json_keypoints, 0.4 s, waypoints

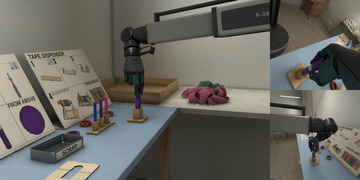R 636 -257 915, 1 -2 -100, -22 97 -2, 14, tips 14 34 121, 24 63 122, 6 63 123, -8 29 64, -17 31 56. Base. Camera 516 857 1117, 12 -98 -17, -99 -12 -1
{"arm": {"points": [634.6, -254.6, 1035.1, 640.0, -273.3, 915.5, 632.4, -240.1, 914.8], "thumb": [13.7, 33.8, 121.4], "index": [24.3, 63.1, 122.1], "middle": [5.8, 62.6, 122.7], "ring": [-7.6, 29.0, 64.4], "little": [-16.7, 31.2, 56.4]}, "base": [0.0, 0.0, 0.000]}

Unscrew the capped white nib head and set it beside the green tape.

{"arm": {"points": [633.2, -252.3, 1048.5, 642.9, -263.9, 929.0, 631.4, -247.6, 928.2], "thumb": [16.2, 54.2, 112.9], "index": [22.3, 53.2, 119.1], "middle": [5.7, 50.1, 117.2], "ring": [-7.8, 29.2, 63.3], "little": [-16.2, 31.1, 57.6]}, "base": [-0.1, 0.1, 0.000]}
